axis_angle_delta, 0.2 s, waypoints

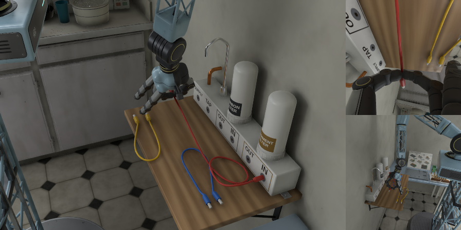R 533 150 993, 15 42 -90, -98 -2 -17, 0, tips 0 -15 158, 30 114 166, 0 6 161, -30 118 162. Camera 329 -821 1649, 16 78 -60, 98 -20 0

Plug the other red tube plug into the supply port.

position: 0.3 1.4 1.1; rotation: 0.52 -0.30 -0.80 10.6; gripper: 0.0; thumb: 0.0 0.4 -0.2; index: 0.0 0.6 -0.5; middle: 0.0 -0.6 -0.4; ring: 0.0 0.1 -0.1
